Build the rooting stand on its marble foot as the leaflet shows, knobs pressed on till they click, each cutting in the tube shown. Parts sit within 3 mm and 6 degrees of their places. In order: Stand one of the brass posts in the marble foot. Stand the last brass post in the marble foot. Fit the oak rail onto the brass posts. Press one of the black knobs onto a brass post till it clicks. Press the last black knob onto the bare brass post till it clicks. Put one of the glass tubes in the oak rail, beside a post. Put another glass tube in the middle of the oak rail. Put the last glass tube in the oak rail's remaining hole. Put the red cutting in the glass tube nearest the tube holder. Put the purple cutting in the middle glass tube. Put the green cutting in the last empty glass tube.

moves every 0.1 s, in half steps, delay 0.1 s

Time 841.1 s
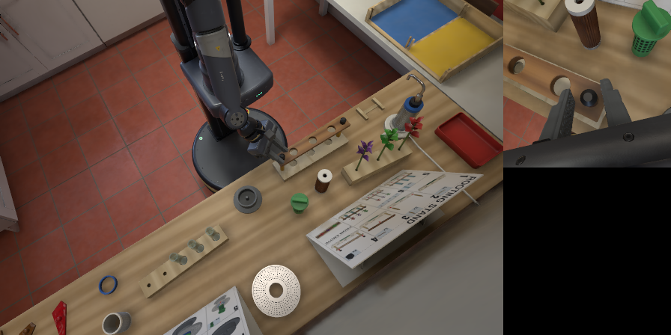C566 R505716356561576479466500406033e458597410

R441462457498514495500
R429488435498518495500
R424502427496522494500
R424504427496522494500
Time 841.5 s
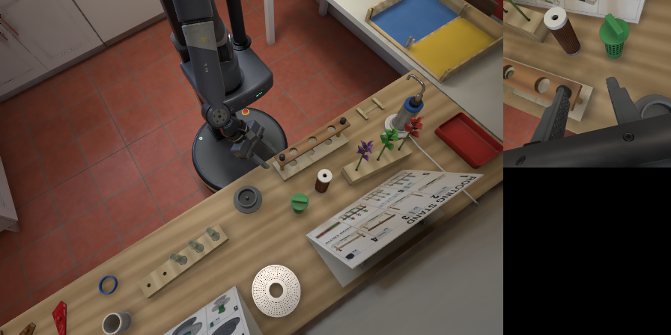C566 R492710345561574471456501410046e452597409

R422502426496522494500
R420502425496522494500
R420502427494522493500
R421502428494522495500
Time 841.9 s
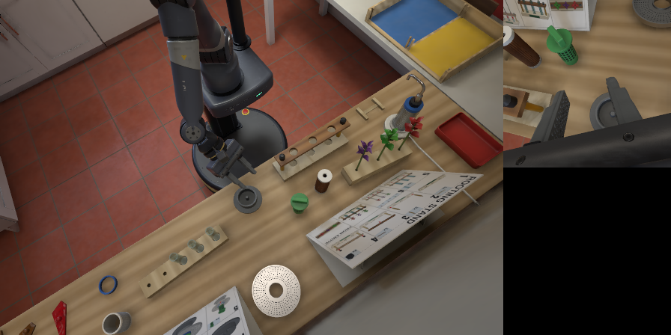C566 R475710328559570459442501419046e444601401

R421502428495522496500
R421502428495522496500
R421502428494522495500
R421502428494522495500
